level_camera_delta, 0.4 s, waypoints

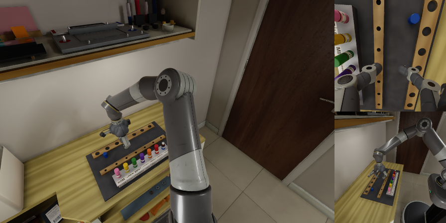R -258 727 574, 1 100 -1, -62 1 79, 35, tips 0 -30 176, 30 124 157, 0 27 179, -30 124 157. Base. Camera 840, 0 65 76, 100 0 0

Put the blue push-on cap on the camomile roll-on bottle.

R376540476507500506501t500500500i500500500m500500500r500500500 B500500500
